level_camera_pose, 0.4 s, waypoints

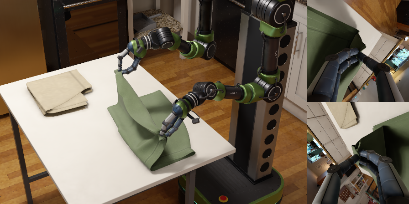R -143 1082 1863, -62 70 -36, 74 67 5, 0, tips 0 -4 146, 12 11 147, -12 10 146. L 35 1158 1508, -61 70 -37, -38 -67 -63, 0, tips 0 7 145, 12 -7 146, -12 -7 146. Base. Camera 1287, 0 56 83, 100 0 0
R464771716438570464574567505000t500500500i500500500m500500500 L509790627439570463462433437000t500500500i500500500m500500500 B500500500

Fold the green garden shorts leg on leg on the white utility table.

R473780721433563461568573502000t500529481i500476488m500477489 L513794629434563460467427440000t500472482i500520489m500523488
